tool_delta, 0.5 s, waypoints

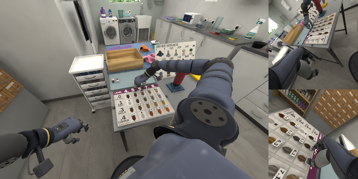R 38 510 492, -5 100 0, -97 -5 -25, 19, tips 15 23 125, 15 71 125, 6 43 74, -10 40 66, -22 39 60. L -243 442 138, 2 100 5, -48 5 -87, 18, tips 15 -23 124, 15 -70 125, 6 -44 75, -10 -40 66, -22 -39 59. Base. Head -43 46. Camera 552, 0 72 70, 100 0 0

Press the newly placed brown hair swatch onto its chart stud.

R500500490498501501499t501500501i499499500m500500499r500500500l500500500 L498498501500500500499t500499500i500500500m500501500r500500499l501500501 B500500500
